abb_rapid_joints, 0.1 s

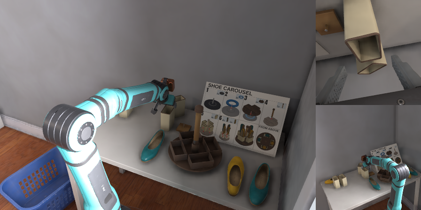R joints 17 -16 125 10 29 -14, 607 -145 160, 66 -11 -74, 17 99 0, 78. Camera -599 -334 925, 83 17 -53, 20 -98 0
MoveAbsJ [16.8,-15.8,125.1,10.0,29.0,-14.1], vmax, fine, tool0;
g_MoveTo 77.8;

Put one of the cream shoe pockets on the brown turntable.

MoveAbsJ [16.7,-15.2,125.6,10.2,27.9,-14.3], vmax, fine, tool0;
